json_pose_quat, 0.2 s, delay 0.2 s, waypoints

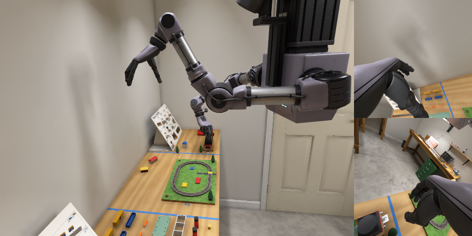R 239 -567 1007, -1 0 -100, -36 93 0, 34, tips 15 22 124, 23 71 126, 5 71 126, -11 40 66, -27 37 59. L 623 -33 1484, 0 0 -100, -100 0 0, 96, tips 15 12 123, 26 -105 124, 5 -106 125, -16 -106 122, -40 -102 103. Base. Camera 603 853 1606, -11 -95 -30, -99 13 -5
{"right": {"position": [0.239, -0.567, 1.007], "rotation": [0.005, 0.182, -0.983, 0.000], "gripper": 0.034, "thumb": [0.015, 0.022, 0.124], "index": [0.023, 0.071, 0.126], "middle": [0.005, 0.071, 0.126], "ring": [-0.011, 0.040, 0.066], "little": [-0.027, 0.037, 0.059]}, "left": {"position": [0.623, -0.033, 1.484], "rotation": [0.000, 0.707, -0.707, 0.002], "gripper": 0.096, "thumb": [0.015, 0.012, 0.123], "index": [0.026, -0.105, 0.124], "middle": [0.005, -0.106, 0.125], "ring": [-0.016, -0.106, 0.122], "little": [-0.040, -0.102, 0.103]}, "base": [0.000, 0.000, 0.000]}

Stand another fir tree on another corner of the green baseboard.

{"right": {"position": [0.240, -0.567, 1.007], "rotation": [0.003, 0.176, -0.984, -0.001], "thumb": [0.015, 0.023, 0.124]}, "left": {"rotation": [-0.001, 0.707, -0.707, 0.001]}, "base": [-0.022, -0.058, 0.099]}
